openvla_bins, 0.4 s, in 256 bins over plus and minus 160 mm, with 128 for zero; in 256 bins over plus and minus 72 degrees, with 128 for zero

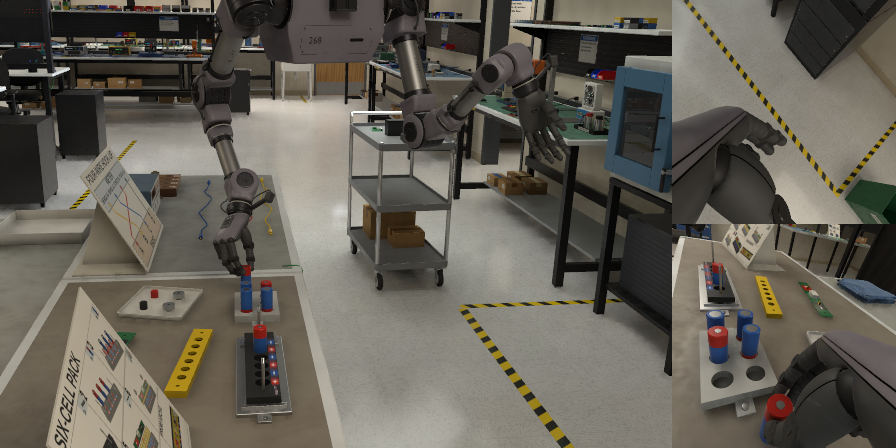R -223 108 1763, 30 95 7, -54 23 -81, 22, tips 15 28 125, 22 65 126, 5 65 126, -11 40 66, -27 38 59. L 530 -195 1680, 38 77 -51, -27 -44 -86, 96, tips 15 12 123, 26 -105 124, 5 -106 125, -16 -106 122, -40 -102 103. Base. Camera 672, 2 -96 -29

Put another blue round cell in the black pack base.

128 128 128 128 128 128 14 128 133 125 128 128 127 128 125 127 128 128 125 128 128 126 128 128 128 128 128 128 255 128 128 128 128 128 128 128 128 128 128 128 128 128 128 128 128 128 128
